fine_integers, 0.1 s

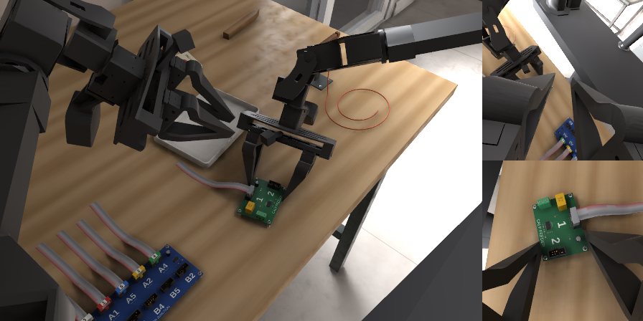R 406 6 13, -24 52 -82, 90 43 1, 54. L 395 108 218, -50 -61 -61, -77 63 1, 22. Camera 136 309 530, 49 -44 -75, -64 -77 3
40558,627,1255,-13868,-22003,-4422,5392,39510,10837,21792,9758,-20506,4723,2216

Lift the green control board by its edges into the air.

40356,501,1645,-13750,-22055,-4295,4392,39578,10793,21778,9784,-20508,4761,2216
